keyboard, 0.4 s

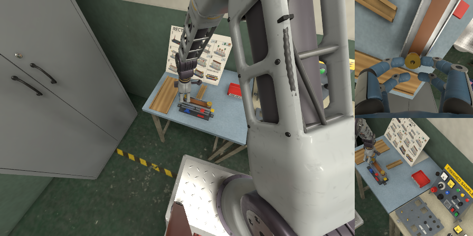R 36 585 458, 0 100 0, 10 0 -100, 27, tips 18 -24 131, 18 19 131, -18 15 131, -18 -15 131. Camera 1502, 0 88 48, 100 0 0

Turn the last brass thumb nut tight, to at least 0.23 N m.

> d5 w14 e47 x19 thumb 0 11 -4 index 0 -14 -7 middle 0 -10 -6 ring 0 10 -6
